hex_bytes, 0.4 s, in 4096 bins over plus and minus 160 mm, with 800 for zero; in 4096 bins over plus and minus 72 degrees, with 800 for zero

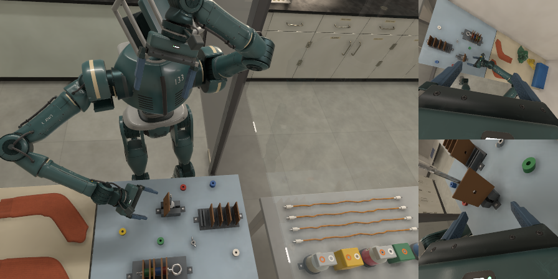R -109 1078 387, 71 70 9, -33 45 -83, 96. L -54 500 471, -20 83 -52, -93 -33 -18, 110. Base. Camera 1153, 10 83 55, 99 -12 0

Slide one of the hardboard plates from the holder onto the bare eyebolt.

82D7E080D7B57DBC6D207800800800800800800000800800800
